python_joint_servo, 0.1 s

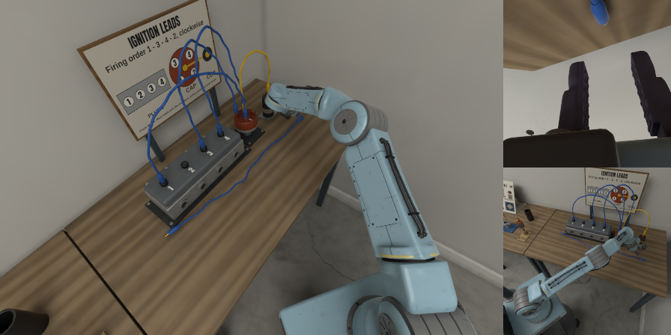R joints 14 67 35 56 -100 75 -96, 804 -105 85, 33 -55 -77, 91 41 9, 32. Torso joints 494. Base. Camera 123 258 711, 60 -13 -79, -29 -95 -6
arm.servo_j([0.243, 1.166, 0.610, 0.981, -1.746, 1.304, -1.683])
arm.gripper.move(0.032)
torso.move(0.494)
base.move(0.000, 0.000, 0.000)

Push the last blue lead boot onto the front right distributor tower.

arm.servo_j([0.252, 1.220, 0.569, 0.916, -1.807, 1.245, -1.765])
